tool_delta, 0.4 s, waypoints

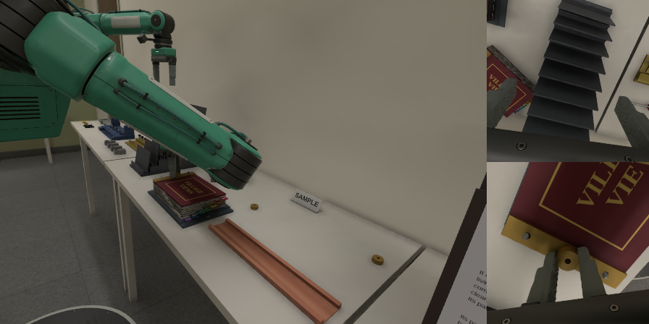R -215 321 830, 0 100 0, -20 0 -98, 23. L -311 32 1066, 0 100 0, -71 0 71, 110. Base. Camera 395, 2 31 95, 100 -6 0

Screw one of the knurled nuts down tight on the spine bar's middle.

R500501501500500548477 L500500500500500500500 B500500500
